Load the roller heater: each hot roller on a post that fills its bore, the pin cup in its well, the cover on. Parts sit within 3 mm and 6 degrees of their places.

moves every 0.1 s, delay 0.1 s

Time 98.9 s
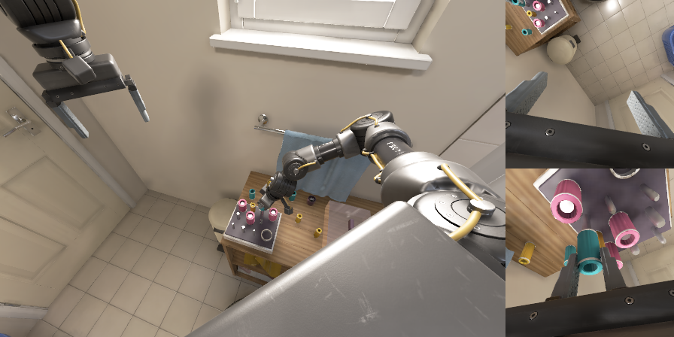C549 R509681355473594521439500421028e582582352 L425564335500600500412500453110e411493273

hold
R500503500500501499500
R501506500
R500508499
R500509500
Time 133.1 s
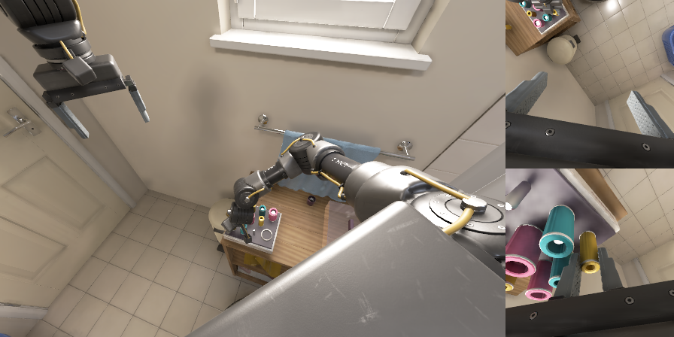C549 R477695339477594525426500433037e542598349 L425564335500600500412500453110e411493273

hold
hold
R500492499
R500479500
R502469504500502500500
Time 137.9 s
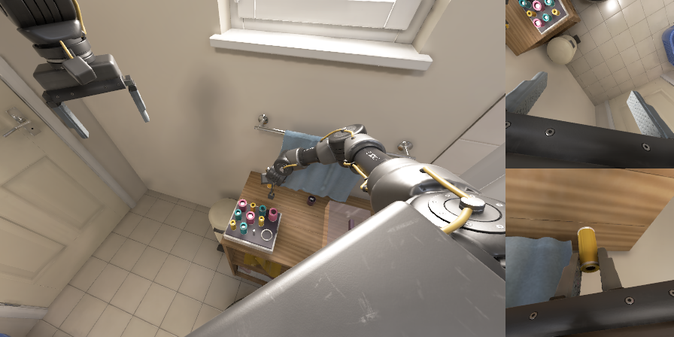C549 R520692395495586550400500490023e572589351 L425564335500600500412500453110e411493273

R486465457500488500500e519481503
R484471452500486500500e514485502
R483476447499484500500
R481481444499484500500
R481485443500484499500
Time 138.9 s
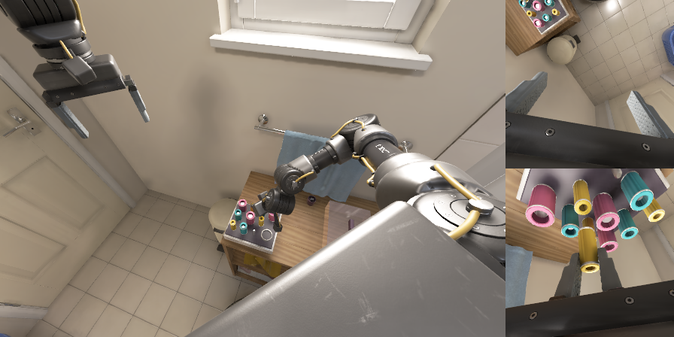C549 R503674344471586541418500443023e574587352 L425564335500600500412500453110e411493273

R486512457499488500500
R491518473499492500500e496517493
R496517487500496500500
R499510495
hold
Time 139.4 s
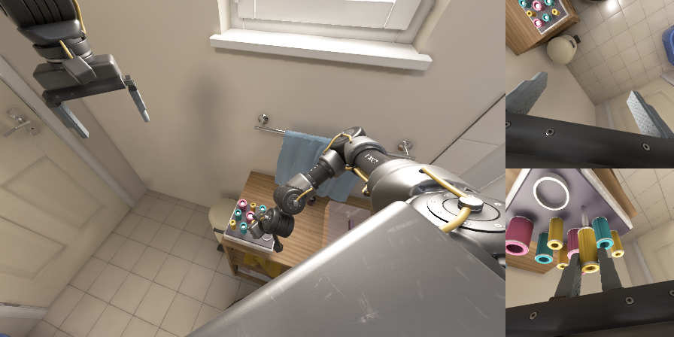C549 R499680331467587537426500433023e571595349 L425564335500600500412500453110e411493273

hold
hold
R499503501
R499506501
R499509500
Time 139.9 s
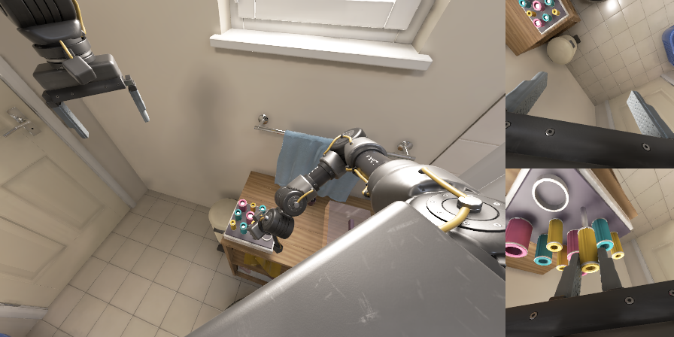C549 R499682331467587537426500433023e572595349 L425564335500600500412500453110e411493273

R500509500
R500513500
R500517500
R500521499
R500522500e494508497
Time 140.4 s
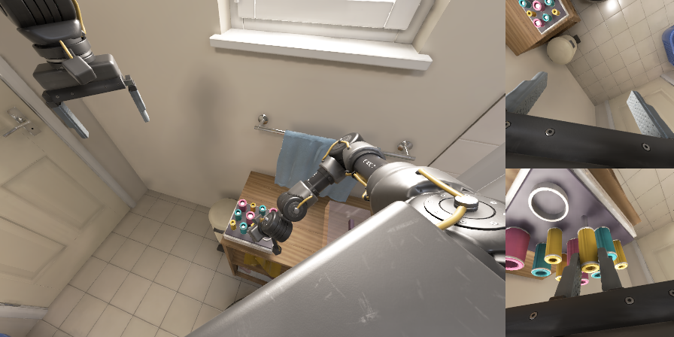C549 R499689331467587537426500433023e571599347 L425564335500600500412500453110e411493273

R500518500
R500513500
R500507499
hold
hold
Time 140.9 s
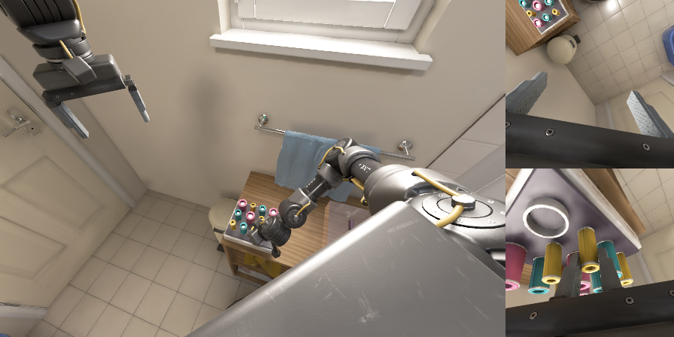C549 R499695331467587537426500433023e569601346 L425564335500600500412500453110e411493273

hold
R500500500500500500533
hold
hold
R500500500
hold
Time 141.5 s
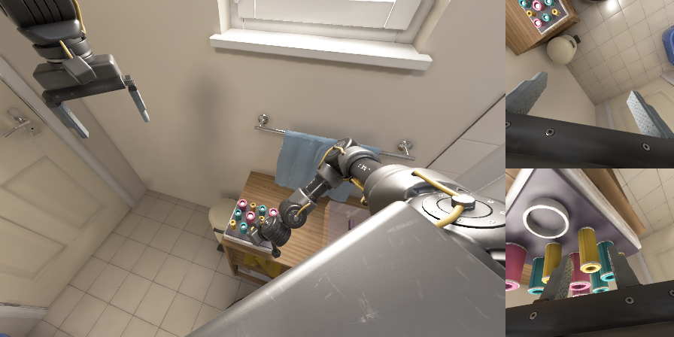C549 R499695331467587537426500433056e569601346 L425564335500600500412500453110e411493273

hold
R500498500
R500488500
R501477501
R508471505499502500500e513482507
R516472510499504499500
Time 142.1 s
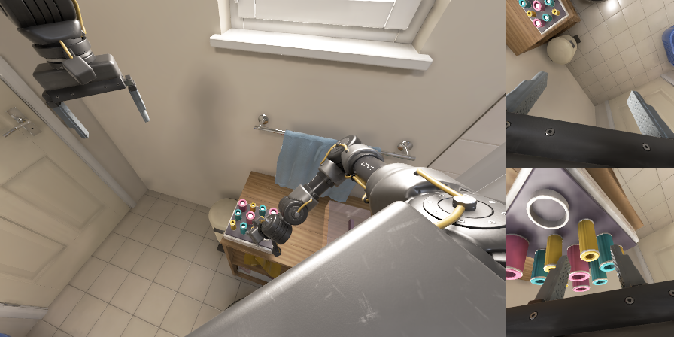C549 R500688332467587537425500433056e572598347 L425564335500600500412500453110e411493273

R529479519498508498500
R540488525498511498500
R548496530498513498500e540479497
R550502531497513498500e539480494
R550505531497513498500e535482492
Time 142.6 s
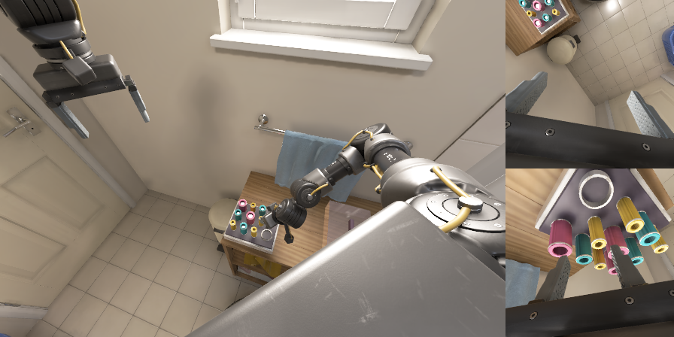C549 R519682344476589539415500447056e589587347 L425564335500600500412500453110e411493273

R549507531497513498500e534483491
R550507531497513499500e531484489
R549507531497513499500e528484490
R550508530498513499500e524486490
R549508530497513499500
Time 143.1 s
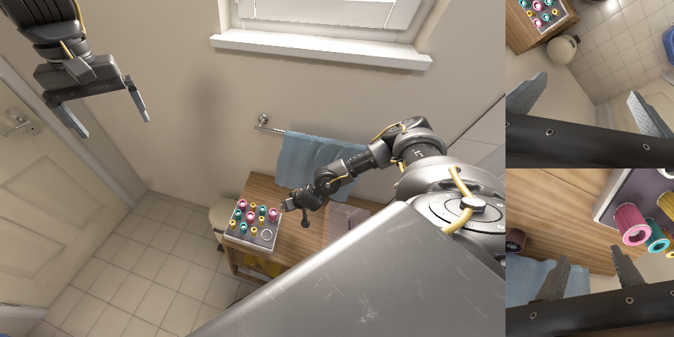C549 R543686359486591539405500467056e603580342 L425564335500600500412500453110e411493273

R550508530497513499500
R549507530497513499500
R549510530497513499500
R546514528497512499500
R538520523498510499500e498505500
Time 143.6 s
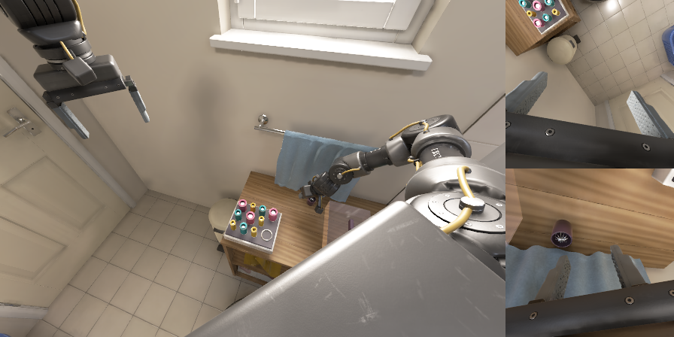C549 R567691373496593535401500489056e611577338 L425564335500600500412500453110e411493273

R528524518498508500500e492509503
R515526510499505500500
R507524504
R500515500
hold
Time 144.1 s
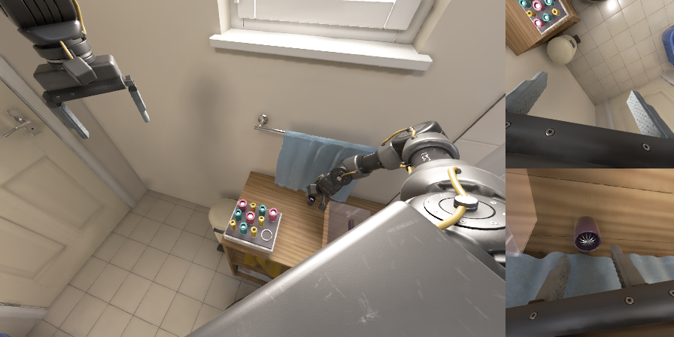C549 R575702378499594534400500496056e607583339 L425564335500600500412500453110e411493273

hold
R500500499
hold
R500503500
R500508500
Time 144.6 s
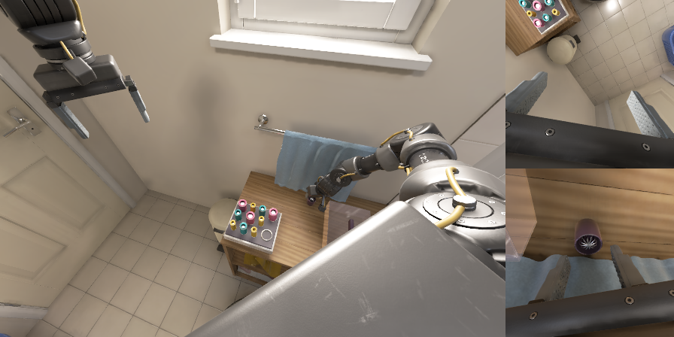C549 R575703378499594534400500496056e606583339 L425564335500600500412500453110e411493273

R500514500
R500518500
R499518500
R500514499
R500508500
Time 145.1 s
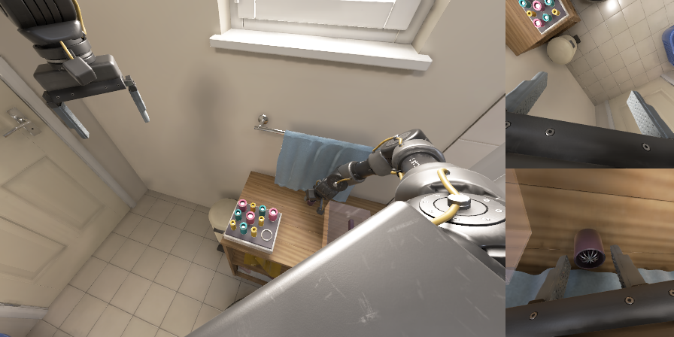C549 R575711378499594534400500496056e602589339 L425564335500600500412500453110e411493273

R500504500
hold
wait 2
R500499500500500500460
R500499500500500500460
R500500500500500500460
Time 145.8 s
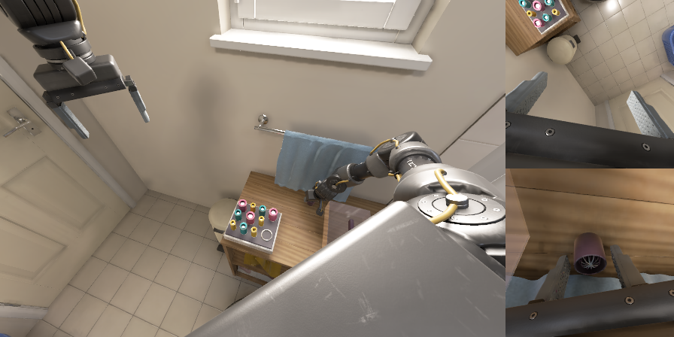C549 R575712378499594534400500496055e602590339 L425564335500600500412500453110e411493273

R500500499500500500460
R500500499500500500490
R500500500500500500490
R498493498500499500490
R494481495500498500500e507485503
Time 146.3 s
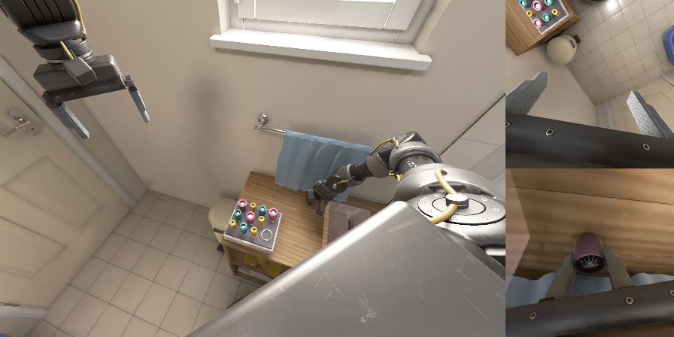C549 R575711378499594534400500496038e602589339 L425564335500600500412500453110e411493273

R485470488500495500500
R472464479500491500500
R463465471500488499500
R457468466500486500500
R455472464500485500500e497492505
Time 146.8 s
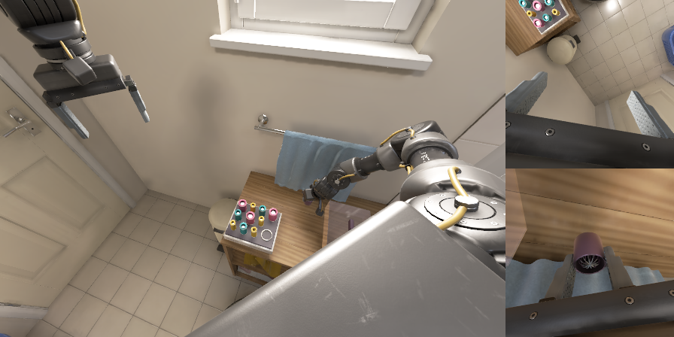C549 R563697369495594534401500483038e607580339 L425564335500600500412500453110e411493273

R453475464500485500500e491494509
R453477463499485500500e485498511
R452479462499485500500e481502512
R452481462500485500500e475506513
R451484461500484500500e467509515
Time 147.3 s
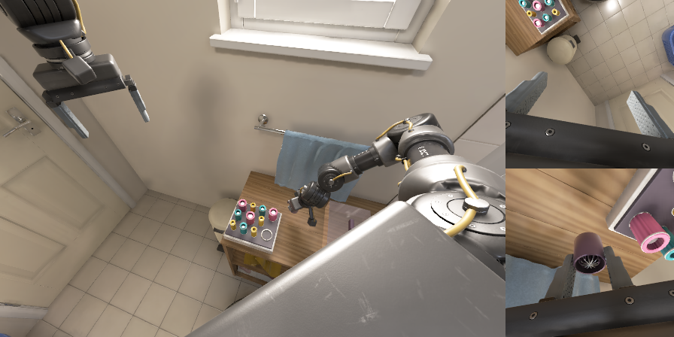C549 R541685351486594531409500459038e600579344 L425564335500600500412500453110e411493273

R452489462500484500500e460512516
R453496463500485500500e454516515
R459506466500487500500e456520510
R466516472499489500500
R476524480499492500500
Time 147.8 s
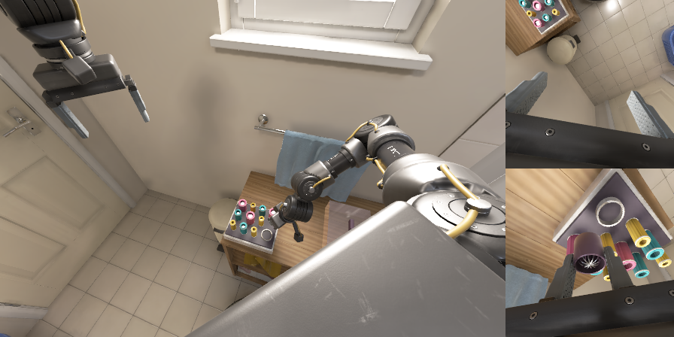C549 R519683333479594527422500438038e580588350 L425564335500600500412500453110e411493273

R486527489500495500500
R494522495
hold
R500503499
hold
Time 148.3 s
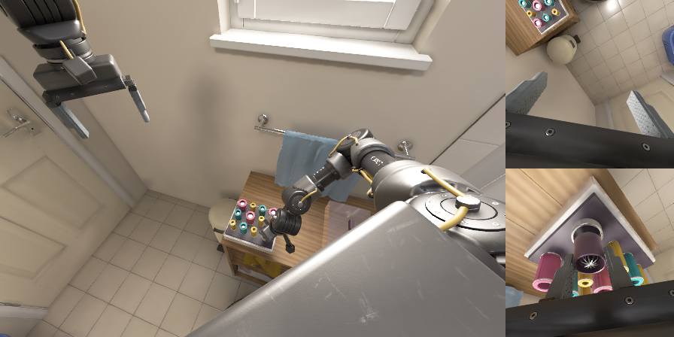C549 R513692329477594526426500433038e577595348 L425564335500600500412500453110e411493273

hold
R500503501
R499507501
R499509500
R500508499
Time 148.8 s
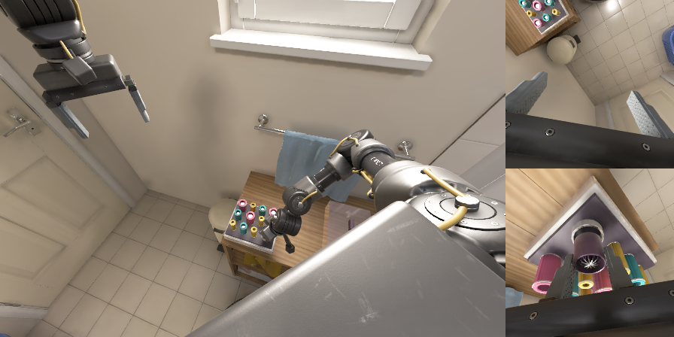C549 R513694330477594526426500433038e577596347 L425564335500600500412500453110e411493273

R500507500
R500507500e499502500
R500509500e498503499
R500509500e498504498
R500507499e500504498
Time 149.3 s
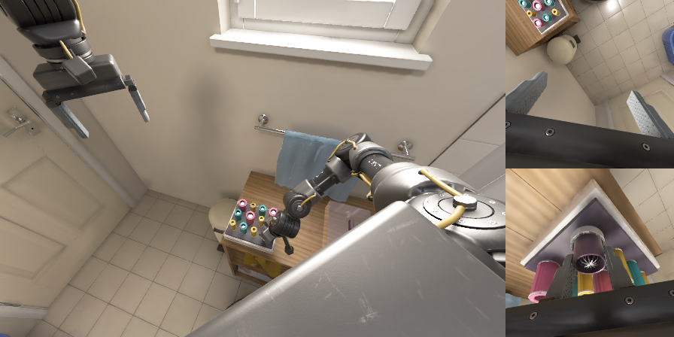C549 R513698330477594526426500433038e576598346 L425564335500600500412500453110e411493273

R500503499e500501500
hold
hold
R500502499500499500512
hold
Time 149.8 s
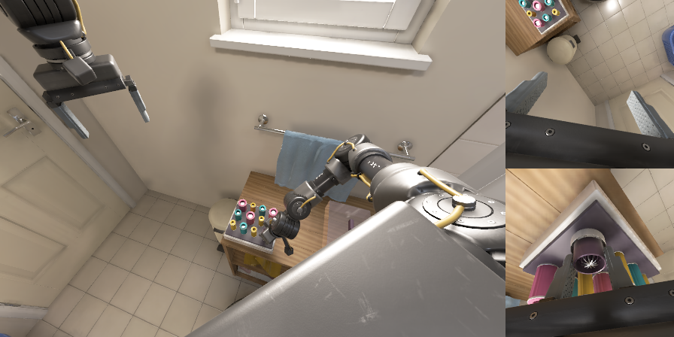C549 R513699330477594526426500433038e576598347 L425564335500600500412500453110e411493273

hold
hold
R500497500
R500486500
R503474501500501500500
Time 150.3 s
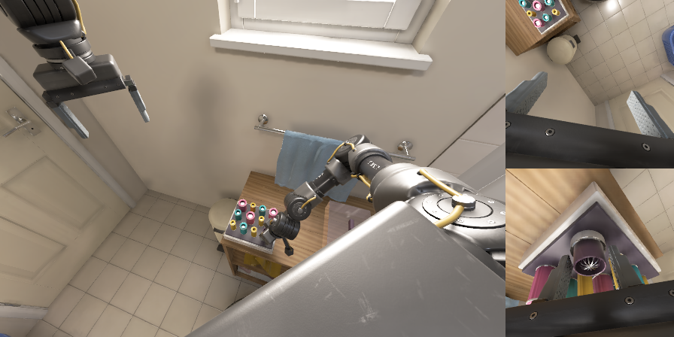C549 R513699329477594526426500432050e577597347 L425564335500600500412500453110e411493273

R512467501499505500500
R525468502499509499500e519477506
R542475504498514498500e530476501
R554483505497517498500e542476494
R562491505497520498500
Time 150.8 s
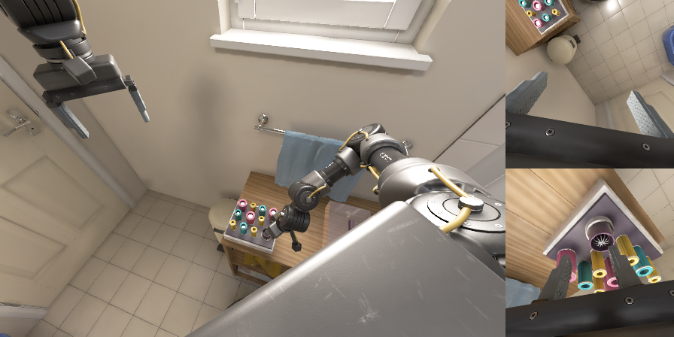C549 R525685331482595527418500443050e589587347 L425564335500600500412500453110e411493273

R564495505497521498500
R564498504497520498500
R564498505497520499500
R564499505497521499500
R563499506497521499500
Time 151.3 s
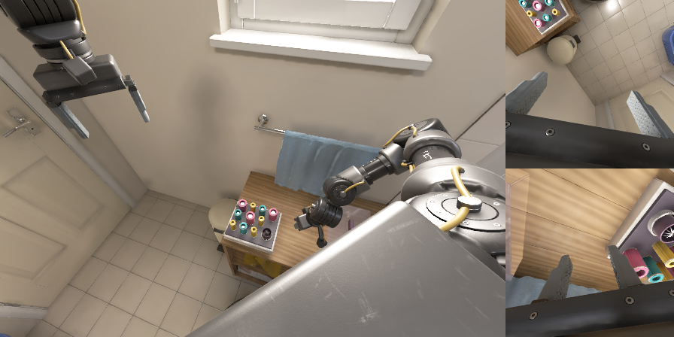C549 R556683333493596526403500474050e615577335 L425564335500600500412500453110e411493273

R564499505497521499500
R562499504497520500500
R563499504496521500500
R562499505496520500500
R558500504497519500500
